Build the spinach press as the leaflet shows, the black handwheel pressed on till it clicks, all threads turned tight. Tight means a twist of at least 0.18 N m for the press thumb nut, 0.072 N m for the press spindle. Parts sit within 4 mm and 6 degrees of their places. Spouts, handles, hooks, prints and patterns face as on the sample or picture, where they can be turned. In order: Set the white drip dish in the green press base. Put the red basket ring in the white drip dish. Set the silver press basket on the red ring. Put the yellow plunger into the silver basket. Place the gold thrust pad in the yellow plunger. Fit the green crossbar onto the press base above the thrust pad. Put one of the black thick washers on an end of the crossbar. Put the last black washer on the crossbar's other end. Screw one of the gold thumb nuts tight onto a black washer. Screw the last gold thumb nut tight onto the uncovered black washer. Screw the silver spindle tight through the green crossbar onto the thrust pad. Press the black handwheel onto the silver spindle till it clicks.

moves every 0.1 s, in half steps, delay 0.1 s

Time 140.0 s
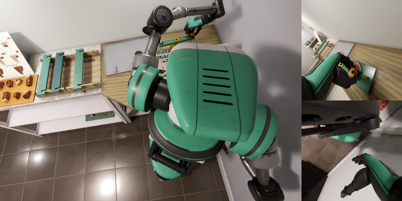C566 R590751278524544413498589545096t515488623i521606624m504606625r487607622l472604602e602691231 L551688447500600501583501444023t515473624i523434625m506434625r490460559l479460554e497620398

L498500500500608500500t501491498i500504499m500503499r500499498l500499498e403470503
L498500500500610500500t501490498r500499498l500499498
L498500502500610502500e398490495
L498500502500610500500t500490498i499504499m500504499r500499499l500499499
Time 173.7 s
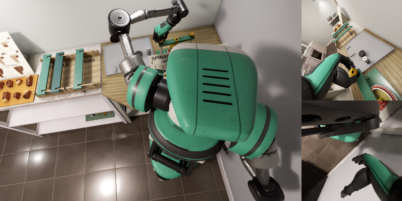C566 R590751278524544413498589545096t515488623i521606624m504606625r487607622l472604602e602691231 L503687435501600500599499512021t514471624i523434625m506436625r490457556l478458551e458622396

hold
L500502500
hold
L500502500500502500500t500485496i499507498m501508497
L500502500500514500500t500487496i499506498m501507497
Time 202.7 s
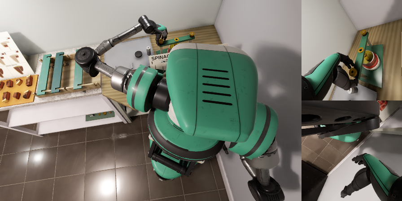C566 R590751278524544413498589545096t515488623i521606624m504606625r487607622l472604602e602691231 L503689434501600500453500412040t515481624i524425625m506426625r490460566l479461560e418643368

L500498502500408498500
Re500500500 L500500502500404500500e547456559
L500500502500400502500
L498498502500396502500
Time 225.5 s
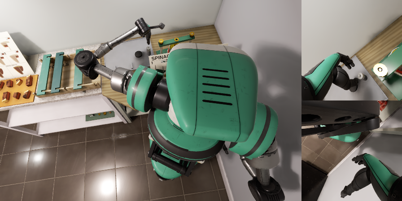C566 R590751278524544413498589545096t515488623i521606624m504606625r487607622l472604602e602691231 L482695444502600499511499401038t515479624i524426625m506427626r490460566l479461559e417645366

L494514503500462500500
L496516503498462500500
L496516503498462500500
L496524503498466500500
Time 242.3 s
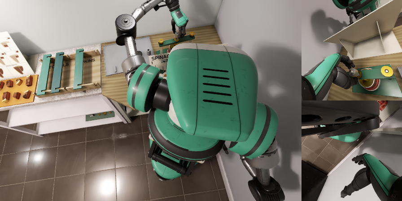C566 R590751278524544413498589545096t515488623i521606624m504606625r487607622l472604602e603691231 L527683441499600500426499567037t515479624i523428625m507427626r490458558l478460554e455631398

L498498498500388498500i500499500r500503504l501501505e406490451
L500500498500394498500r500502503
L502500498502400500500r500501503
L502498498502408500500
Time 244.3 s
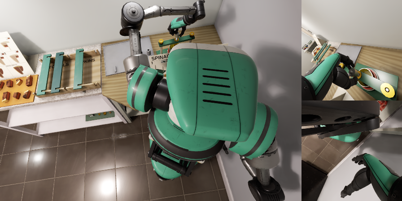C566 R590751278524544413498589545096t515488623i521606624m504606625r487607622l472604602e603691231 L527683441501600501595500468032t515475624i523428625m506430625r490460565l479461559e477618399

L500500500498458500500t500497500i500504500m500505500r500500501
L500500500500480500500i500504500
L500500500500494500500i500504500m500504500
Lt500501500i500499500m500501500
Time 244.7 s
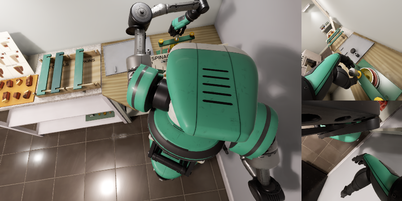C566 R590751278524544413498589545096t515488623i521606624m504606625r487607622l472604602e602691231 L527683441500600501600500494026t515474624i523432625m506434625r490460566l478461560e481619399

Lt500496499i500501500m500502499r500500499l501500499
L500500500500502500500t500495499r500500497l501500497
L500500500500516500500m500502499
L498500500500532500500i500502499m500503499r500500497e483486495
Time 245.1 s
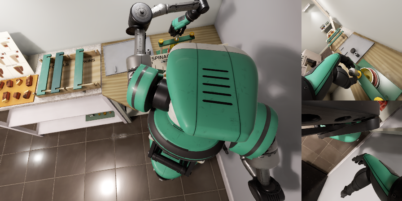C566 R590751278524544413498589545096t515488623i521606624m504606625r487607622l472604602e602691231 L527683441500600500599500489024t515472624i523433625m506434625r490460564l479461557e480619399

L498500500500554500500t500496499m500504499r500500497l500500498
L500500500500574500500t500495499l500500498
L498500500500592500500t500493499i500502500m500504499r500500497l501499498
L498500500502604500500t500492499i500503500m500505499r500499497l501499498e415490480
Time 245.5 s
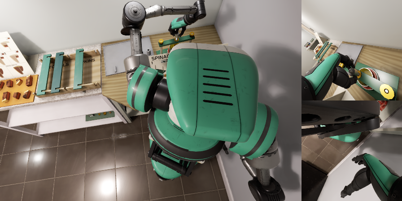C566 R590751278524544413498589545096t515488623i521606624m504606625r487607622l472604602e602691231 L527683441500600500582500442023t515472624i523434624m506435625r490460561l479460555e470616398

L500500500502610500500t500490498l500499498
L500500500500610502500t501488497i499503499m500505498r500499497l500500498e402512472
L500502500500610502500i499504499m499506498l500500498
L500502500500610500500i499503499r500499498l500499498
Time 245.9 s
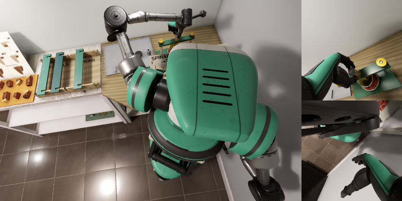C566 R590751278524544413498589545096t515488623i521606624m504606625r487607622l472604602e602691231 L528684440500600500515500401022t516472624i523435625m506435625r490459557l479460552e451618392

L498502500500606500500t500490497m500506498
L498502500500602500500r500499499
L500502502500594500500
L500502502498588500500
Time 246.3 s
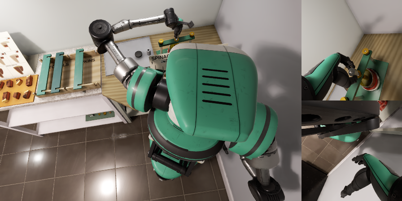C566 R590751278524544413498589545096t515488623i521606624m504606625r487607622l472604602e602691231 L528684440499600501444500417022t516472624i523435625m506435625r490458556l478458551e436627386

L500502500498582500500t500488497i500504499r499499500
L500502500500580498500
L500500500500580498500
L500500500500582500500
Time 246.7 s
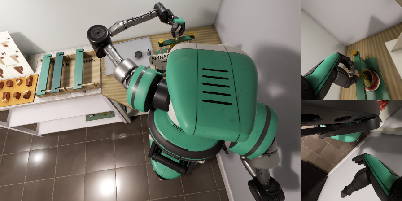C566 R590751278524544413498589545096t515488623i521606624m504606625r487607622l472604602e603691231 L527684440500600501408500461021t516471624i524435625m506435625r490457556l478458551e435631386

L500502500500590500500e537500528
L500502500500598500500
L500502500500604500500
L502502500500608500500
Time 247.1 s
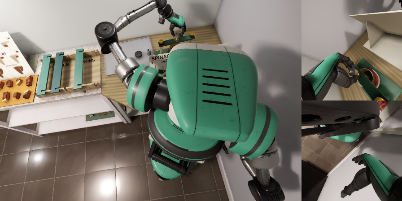C566 R590751278524544413498589545096t515488623i521606624m504606625r487607622l472604602e603691231 L527685441500600501404499527021t516471624i524435625m506435625r490457556l478458551e445632393

L502502500500612500500t500490497e602506547
L502502500500610500500
L502500500500598500500e600500529
L502500500500584500500
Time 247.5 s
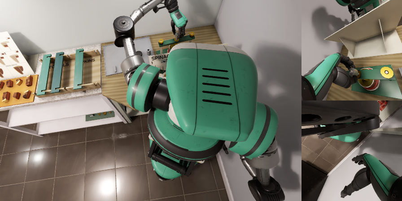C566 R590751278524544413498589545096t515488623i521606624m504606625r487607622l472604602e603691231 L527685441501600500450500586021t516472624i524435625m506435625r490457556l478458551e465633401

L500500500500562502500e565494509
L500500500502542502500t499491498i499503500m500505498
L500498500502522502500t500497500i500501500m500501500
L500498500500506502500t500501500i500499500m500499500
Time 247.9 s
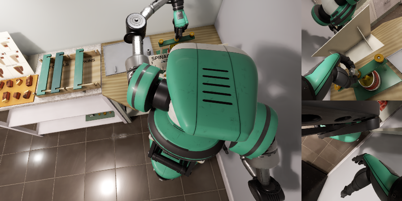C566 R590751278524544413498589545096t515488623i521606624m504606625r487607622l472604602e603691231 L527685441501600500481500598022t516472624i524435625m506435625r490457556l478458551e475633402

L500498500500486502500t500501500m500498500
L500500500502468502500t500502500i500498500m500498500
L500500500502444500500t500502500i500497500m500497500e446494493
L498500500500424500500t500505500i500494500m500493500r500501501l500501501
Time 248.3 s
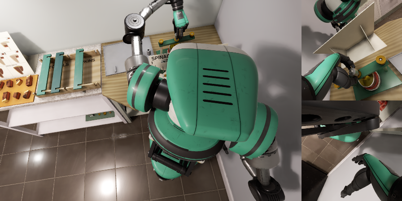C566 R590751278524544413498589545096t515488623i521606624m504606625r487607622l472604602e603691231 L528685441500600501460499592027t516475624i524433625m506433626r490457556l478458551e469633402

Re500500500 L496498499500406500500t499505500m500493500r500501504l500502504e406492476
L498500498500394500500i500496500l500501503
L498498498500390500500r500501507l501501505
L500498500500390500500t500501500l501501504e408492451
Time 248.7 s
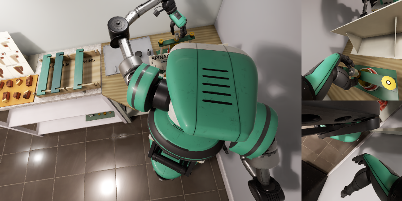C566 R590751278524544413498589545096t515488623i521606624m504606625r487607622l472604602e602691231 L527685441499600500409499542038t515479624i524427625m507426626r490459561l478460555e449632395

L500498500502394498500t500501500i500499500r500501505l501501504
L502500498502400498500r500500502
L502498498502408498500r500500502e455488465
L500498500502414500500r500500501l500500501
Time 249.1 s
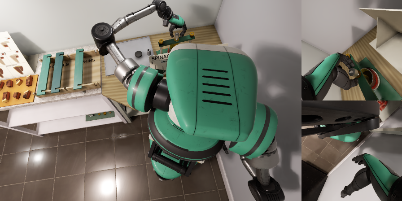C566 R590751278524544413498589545096t515488623i521606624m504606625r487607622l472604602e603691231 L527685440500600500404500472039t515480624i524426625m507426626r490460565l479461559e436630387

L500498500502418500500e483492485
L500502500500420498500
L502500500500418498500
L502498502500414500500
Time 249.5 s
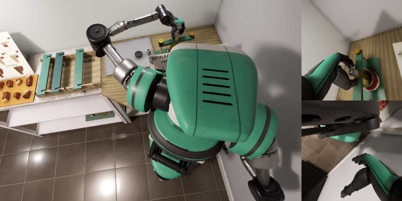C566 R590751278524544413498589545096t515488623i521606624m504606625r487607622l472604602e602691231 L527685440501600500435500424039t515480624i524426625m507426626r490460566l478461560e435628385

L502498500500408500500
L500498500502400500500
L500500500500394500500e579462537
L500500502500390500500
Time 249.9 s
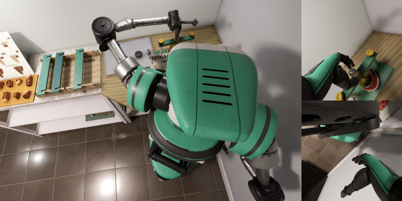C566 R590751278524544413498589545096t515488623i521606624m504606625r487607622l472604602e603691231 L527685440501600500499500400039t515480624i524426625m507426626r490460566l478461560e445622391

L500500502500388502500e606466536
L502500500498388502500t500498500i500502500m500503499
L502500500498388500500t500497500i500501500m500502499
L500500498498390500500t500493499i500503500m500504499r500500498l501500498e591504521
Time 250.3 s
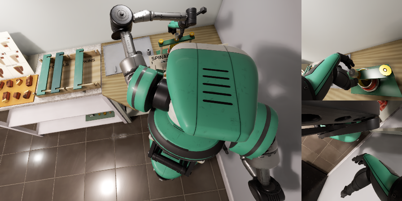C566 R590751278524544413498589545096t515488623i521606624m504606625r487607622l472604602e602691231 L527684441501600501572500430036t515479624i524427625m506428625r490460566l478461560e466618397

L500500498496402501500t499500500i500499500m500500501r501500500l501500500
L500500498496416501500t500496499i500502500m500502500r500500499l500500499e562504507
L500502498498438500500t500501501m500501501r500500501l500500501
L500500500500460500500t500497500i500504500m500505500e533496500
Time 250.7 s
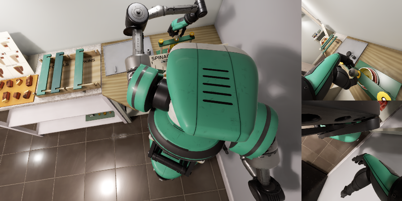C566 R590751278524544413498589545096t515488623i521606624m504606625r487607622l472604602e602691231 L527685441501600500598500481032t515475624i524428625m506429625r490460565l479461559e477619399

L500500500500480500500i500504500m500505500
Lt500496500
Li500504500m500502500
Li499500500m500502499
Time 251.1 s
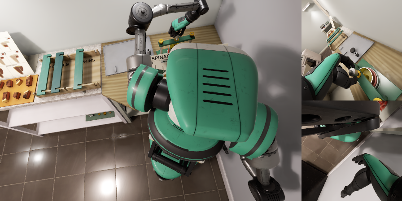C566 R590751278524544413498589545096t515488623i521606624m504606625r487607622l472604602e602691231 L527685441500600501600500494025t515473624i524433625m506434625r490460566l479461559e481618399

L500500500500502500500t501493498i499502499m500504498r500500498l500499498
L500500500500516500500t501489497i499503499m500506498r500500497l501500497
L500500500500532500500t500492498i500502500m500504499l501499497
L498500500500554500500t500492498i500503500m500505499r500500497l501499497
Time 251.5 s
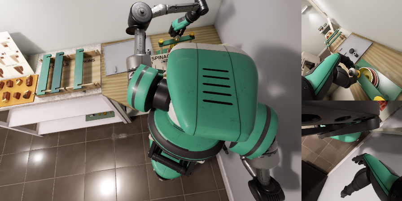C566 R590751278524544413498589545096t515488623i521606624m504606625r487607622l472604602e602691231 L527685441500600500598500482022t516471624i523434625m507435625r490460563l479461557e479618399

L498502500500574500500r500500497e454482490
L498502500500592500500t500491498i500504499m499506498l500500498
L500502500502604502500t500489497m499506498r500500497l500500498e420488481
L500502500502610502500t500487497i500504499m500507498l500500498
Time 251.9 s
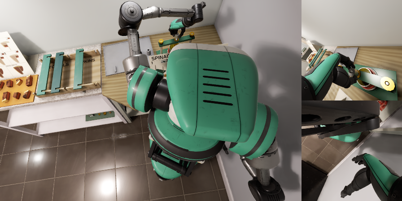C566 R590751278524544413498589545096t515488623i521606624m504606625r487607622l472604602e603691231 L528685441500600500569500427021t516472624i523435625m506436625r490460560l479460554e466615396

L500502498500610500500r500499497l500499498
L498502500498610500500i499505499m500507498l500499498
L498502500500610500500r500499498
L498502500500606500500t500489497i499504499m500506498
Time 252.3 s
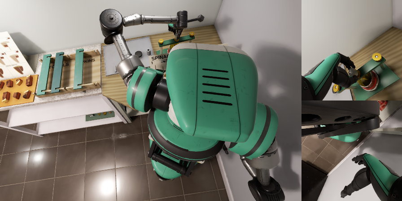C566 R590751278524544413498589545096t515488623i521606624m504606625r487607622l472604602e602691231 L528685440500600500495500400021t516471624i523435625m506435625r490459557l478459552e446621390

L498502500500602500500t500491497i500503499m500505498r499499499l500499499
L498502500500594500500t500493498i500502499
L500502502498586500500m500504499r500499499
L500502502498582500500t500492498i499503499m500506498r500499499
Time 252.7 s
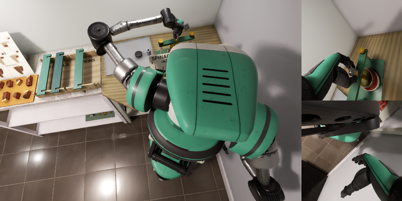C566 R590751278524544413498589545096t515488623i521606624m504606625r487607622l472604602e602691231 L528686440499600501433500426021t516471624i524435625m506435625r490458556l478458551e435628385

L500502502498580498500t500489497i499505499m500507498
L498502500498580498500t500487497e507506507
L498502500500582500500
L500502500500590500500
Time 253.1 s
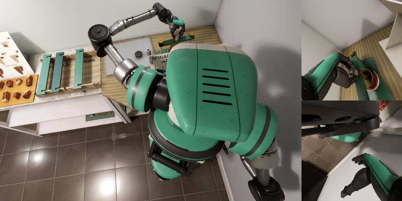C566 R590751278524544413498589545096t515488623i521606624m504606625r487607622l472604602e603691231 L527686440500600501403500475021t516471624i524435625m506435625r490457556l478458551e436631387

L500502502500596500500t499489497
L500502502500604498500t499491498i499504499m500506498
L500502500500610498500t499492498i499503499m500505498e588504550
L500502500500612500500t499493498
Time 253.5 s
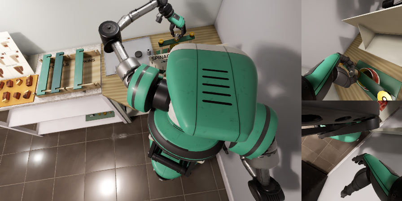C566 R590751278524544413498589545096t515488623i521606624m504606625r487607622l472604602e603691231 L527686441501600501411500546021t516471624i523435625m506435625r490457556l478458551e450633396

L502502502500610502500t499494499i500502500m500504499
L502502500500600502500e600502527
L502502500500584502500t499493498i500503499m500505498
L500500500500562502500
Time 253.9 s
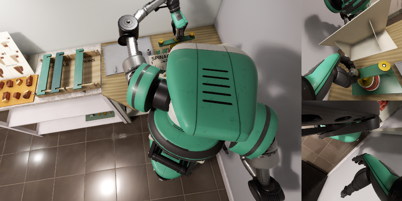C566 R590751278524544413498589545096t515488623i521606624m504606625r487607622l472604602e603691231 L527686441501600501456500590022t516472624i524435625m506435626r490457556l478458551e465633401

L500502500500542502500t499495499i500501500m500503499e546494506
L500500500500522502500t500498500m500501500
L500498500500506502500t500501500i500499500m500499500
L500500500500486502500t500501500i500499500m500498500
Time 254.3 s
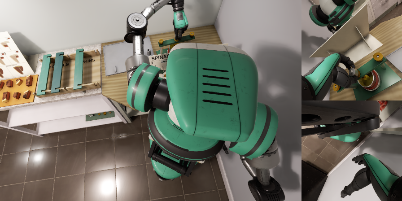C566 R590751278524544413498589545096t515488623i521606624m504606625r487607622l472604602e602691231 L527686441501600500481500598023t516473625i524435625m506435626r490457556l478458551e475633402

L500500500500468502500t500502500i500497500m500498500
L500500500500446500500t500502500i500497500m500497500
L498500500502424500500t500506500i500494500m500493500r500501501l500501501e425492487
L498498500500406500500t499506500i500494500m500493500r500503503l500500503
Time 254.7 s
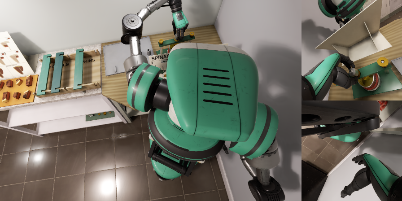C566 R590751278524544413498589545096t515488623i521606624m504606625r487607622l472604602e602691231 L527687441500600501447499585030t516476625i524431625m507431626r490458556l478458551e465632401

L498498498500394500500r500502506l500501504
Re502500500 L498498498500390500500t499502500r500501504l501502506e395492455
L500498498502390500500r500500503
L500498498502394498500r500500502l500501502
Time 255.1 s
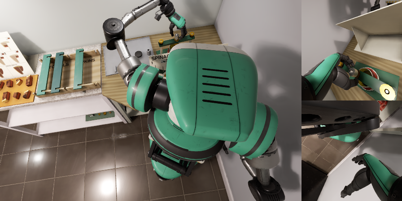C566 R590751278524544413498589545096t515488623i521606624m504606625r487607622l472604602e603691231 L527687441499600500403499524039t515480625i524426625m507426626r490460561l478460557e445631393

L500498500502400498500r500500502l500500502e438490456
L500500500502408498500r500500502
L502500500500416500500r500500502
L502498500500420500500r500500502e483498487
